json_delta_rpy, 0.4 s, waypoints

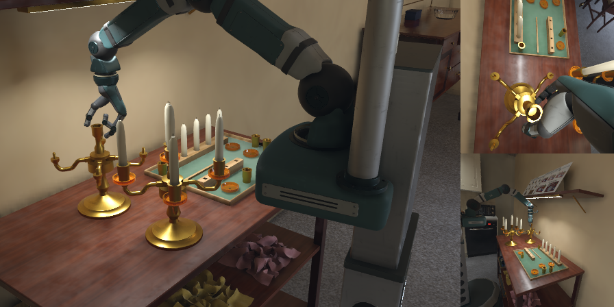R 702 -41 1009, 48 36 -80, -64 -48 -60, 30, tips 15 16 124, 15 78 125, 6 44 74. Base. Camera -178 981 1503, 38 -83 -40, -90 -43 2

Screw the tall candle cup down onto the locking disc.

{"arm": {"position": {"x": 1.6, "y": -0.1, "z": -0.6}, "rotation": {"roll": 0.0, "pitch": -0.1, "yaw": 37.1}, "thumb": {"thumb_x": 0.1, "thumb_y": 0.0, "thumb_z": 0.0}, "index": {"index_x": 0.1, "index_y": -0.3, "index_z": 0.0}, "middle": {"middle_x": 0.0, "middle_y": -0.4, "middle_z": -0.4}}}
